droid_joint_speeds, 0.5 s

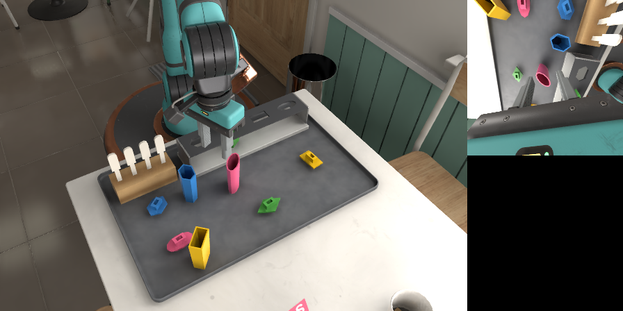R joints 21 -4 110 0 74 -128, 571 -197 160, 0 0 -100, -96 -29 0, 44. Camera 1082 -497 770, -56 38 -73, 57 82 -2

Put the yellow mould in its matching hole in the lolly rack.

[0.14, 0.37, -0.35, 0.01, -0.02, -0.70, 0.60]
